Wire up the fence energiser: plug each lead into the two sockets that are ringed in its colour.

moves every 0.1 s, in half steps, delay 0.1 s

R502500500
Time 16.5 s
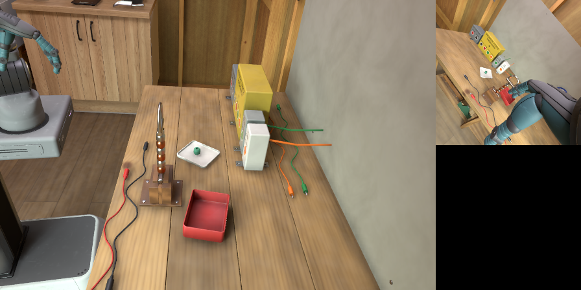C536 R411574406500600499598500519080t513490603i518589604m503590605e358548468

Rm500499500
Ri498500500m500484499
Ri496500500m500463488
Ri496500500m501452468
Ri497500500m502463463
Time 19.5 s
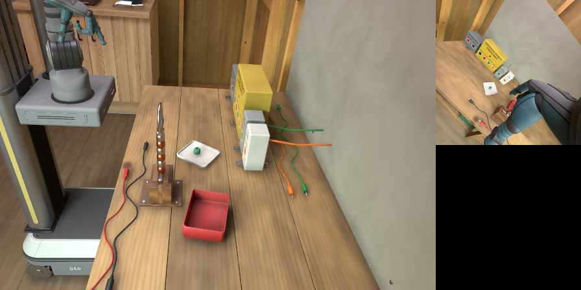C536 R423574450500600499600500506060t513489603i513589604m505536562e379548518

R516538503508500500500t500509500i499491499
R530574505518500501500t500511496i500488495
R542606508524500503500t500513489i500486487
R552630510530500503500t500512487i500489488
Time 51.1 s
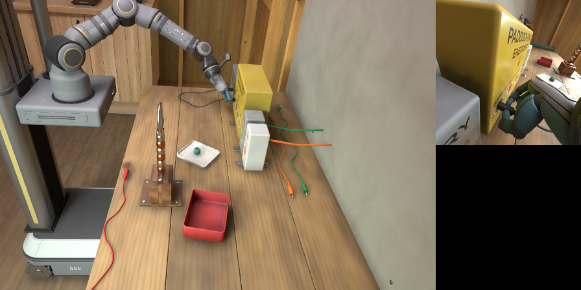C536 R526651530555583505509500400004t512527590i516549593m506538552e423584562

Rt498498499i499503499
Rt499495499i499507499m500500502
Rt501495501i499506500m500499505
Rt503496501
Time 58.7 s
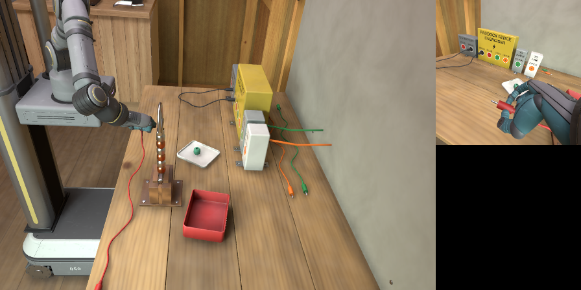C536 R456640458497585553600502502003t514527590i517548591m506537554e403562492

R533444631495520516500
R535452635491524518500t503510495
R537466640487532520500
R537478642485538523500
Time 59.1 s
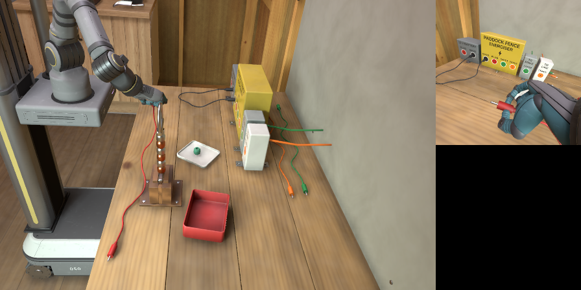C536 R461631479495586551599510492003t513527590i518547591m506538553e395552509

R537488642483544523500
R539494642483548523500
R541496642483550521500
R543496642483552519500
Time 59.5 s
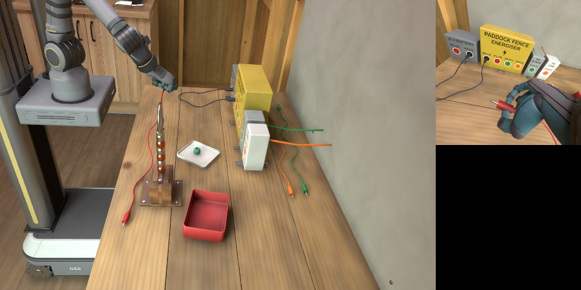C536 R467628502494589545593522470003t514527590i518547591m506538553e384548521

R543498642485552515500
R541498642484552511500
R541498642484552507500
R541496642482550503500
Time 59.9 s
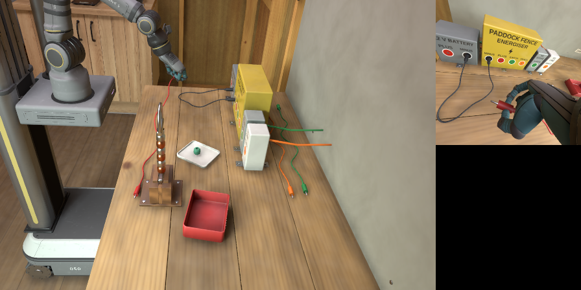C536 R474628524496592539578527444003t514527590i518547591m506538553e382548525

R545500642480552499500
R549506638480554495500
R557524624480556491500t503510496
R570550601481558483500
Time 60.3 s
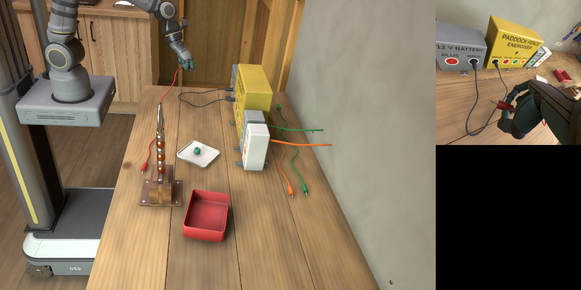C536 R481628547502596529559522422003t514527590i518547591m506538553e394550526

R581576573483560475500
R590592550485558467500
R597594538489556462500
R603584540494552456500
